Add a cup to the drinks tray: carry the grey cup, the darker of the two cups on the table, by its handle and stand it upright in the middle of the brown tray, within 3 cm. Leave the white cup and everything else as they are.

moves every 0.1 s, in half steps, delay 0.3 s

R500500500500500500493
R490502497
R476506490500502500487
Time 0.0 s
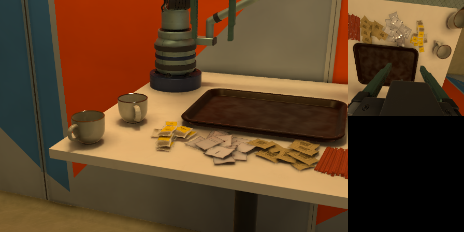C520 R525556536500600500406500534080

R453512481500504500500
R432516473500506500480
R417520467500508500500
R409524461500510500473
R404526461500510500500
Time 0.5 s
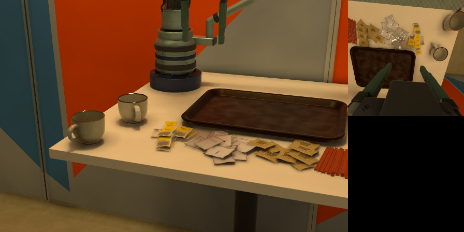C520 R517558533500600500407500536080

R404526461498508499494
R404528461497508501500
R404530461498508499493
R404532461500510500500
R405532459500510500500
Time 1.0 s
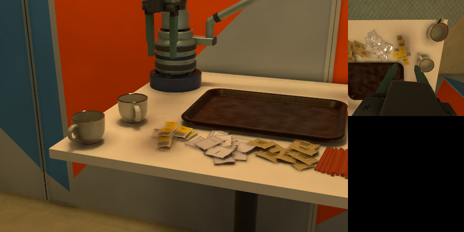C520 R492565522500600500410500544047

R407534460497508501500
R406538462497508501500
R409540461497510501500
R411544462500510500500
R417548464500508500500
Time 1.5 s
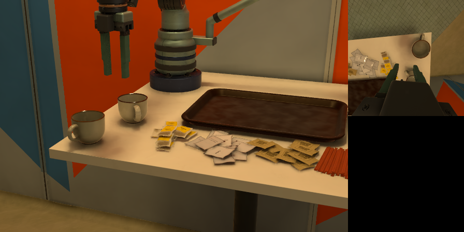C520 R466574511500600500414500551040

R424552468497508501500
R441546474497506501500
R462534482497504501500
R480522490
R491508495
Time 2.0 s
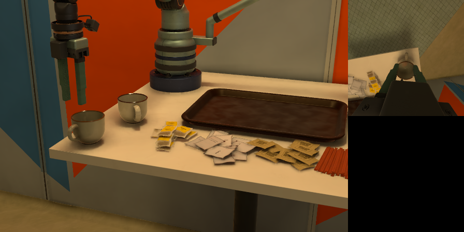C520 R443587502500600501419500558040

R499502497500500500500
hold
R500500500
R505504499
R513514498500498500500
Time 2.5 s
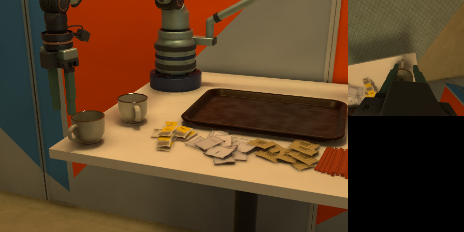C520 R439591500500600500419500559040

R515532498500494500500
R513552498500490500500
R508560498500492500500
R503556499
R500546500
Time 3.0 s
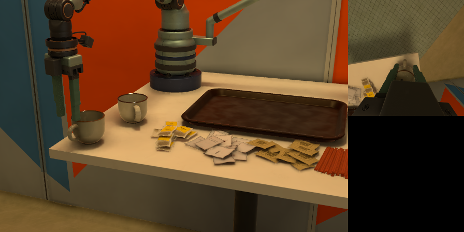C520 R442596500500600500418500557040

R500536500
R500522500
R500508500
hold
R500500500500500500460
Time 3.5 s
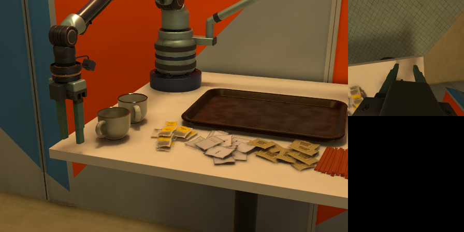C520 R442609500500600500416500555040

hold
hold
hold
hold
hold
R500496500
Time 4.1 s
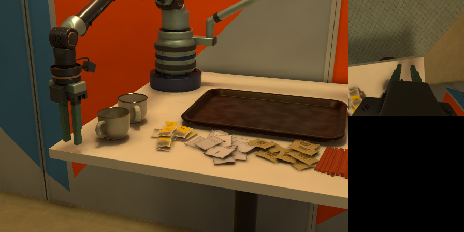C520 R442610500500600500416500555009

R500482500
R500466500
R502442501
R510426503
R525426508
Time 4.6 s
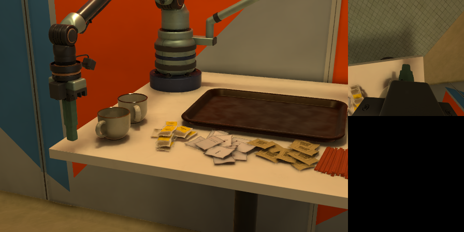C520 R442607500500600500416500555000

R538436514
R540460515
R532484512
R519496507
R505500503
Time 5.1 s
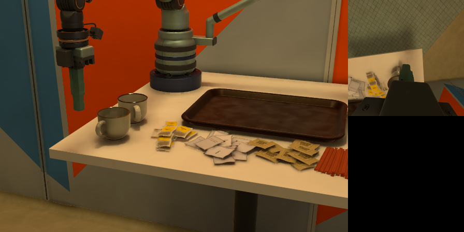C520 R448589502500600500416500555000

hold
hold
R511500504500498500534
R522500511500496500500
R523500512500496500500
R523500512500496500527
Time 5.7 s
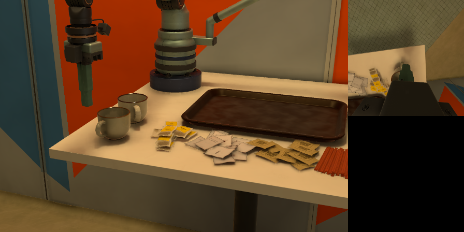C520 R452588503500600500416500555000

R515500507
R505502503
R500514500
R498530499
R498550499
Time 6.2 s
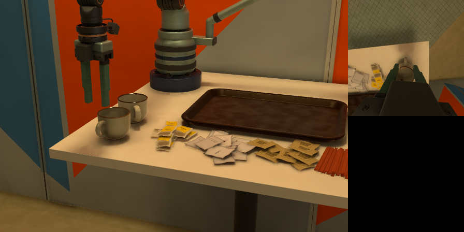C520 R457588506500600500414500552040

R500566500
R500568500
R500560500
R500546500
R498534499
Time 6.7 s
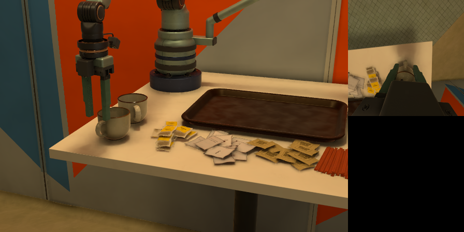C520 R457599506500600500415500552040

R498518499
hold
hold
R502500501500500500460
hold
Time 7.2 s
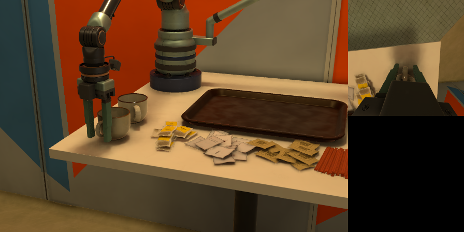C520 R457610506500600500415500552040

hold
hold
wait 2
R500492500
R500480500
R500460500
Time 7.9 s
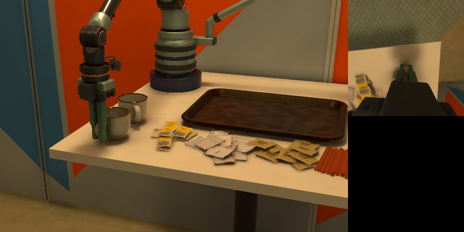C520 R457610506500600500415500552009

R500442500
R500430500
R500428500
R500438500
R499454502
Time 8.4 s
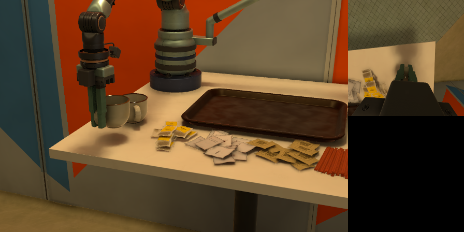C520 R457601506500600500415500552009

R500472500
R500488500
hold
hold
R519500507
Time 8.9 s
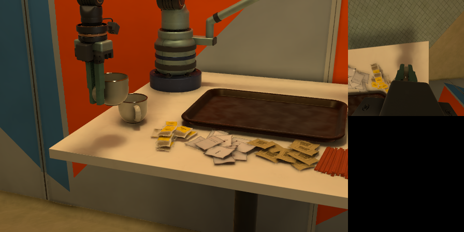C520 R457588506500600500415500552009

R540500515
R564498522503500499500
R585498530503500499500
R596498534
R599498536
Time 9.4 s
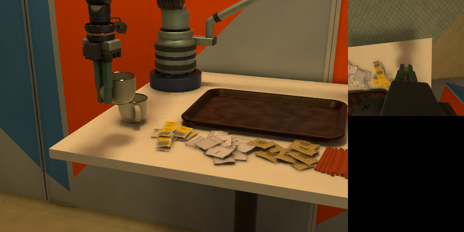C520 R463588508500600500415500552009

R602500536
R600500535
R600498535
R602498536
R602498536
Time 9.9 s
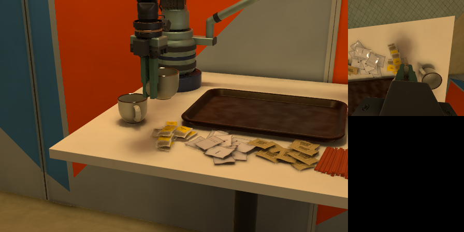C520 R490588518500600500415500552009

R600498535
R600500535
R602500536
R602498536
R600500535
